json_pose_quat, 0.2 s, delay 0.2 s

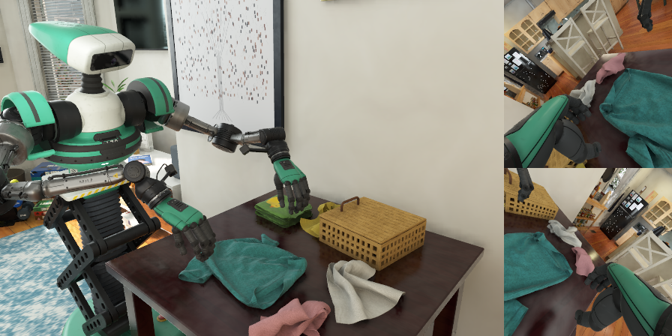R 625 -96 886, 11 3 -99, 94 33 11, 50, tips 15 15 124, 21 79 125, 4 79 125, -13 80 122, -28 82 109. L 637 244 880, 10 -5 -99, -90 43 -11, 50, tips 15 -14 124, 21 -79 125, 4 -80 125, -13 -80 122, -28 -82 109. Camera 1264 -603 1352, -63 71 -32, 75 66 -3
{"right": {"position": [0.625, -0.096, 0.886], "rotation": [0.035, 0.576, 0.816, 0.045], "gripper": 0.050, "thumb": [0.015, 0.015, 0.124], "index": [0.021, 0.079, 0.125], "middle": [0.004, 0.079, 0.125], "ring": [-0.013, 0.080, 0.122], "little": [-0.028, 0.082, 0.109]}, "left": {"position": [0.637, 0.244, 0.880], "rotation": [0.031, -0.532, 0.845, -0.048], "gripper": 0.050, "thumb": [0.015, -0.014, 0.124], "index": [0.021, -0.079, 0.125], "middle": [0.004, -0.080, 0.125], "ring": [-0.013, -0.080, 0.122], "little": [-0.028, -0.082, 0.109]}}

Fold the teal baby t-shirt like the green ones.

{"right": {"position": [0.603, -0.112, 0.887], "rotation": [0.029, 0.573, 0.818, 0.036], "thumb": [0.015, 0.014, 0.124], "index": [0.021, 0.080, 0.125]}, "left": {"position": [0.619, 0.258, 0.881], "rotation": [0.024, -0.533, 0.845, -0.039], "little": [-0.027, -0.082, 0.109]}}
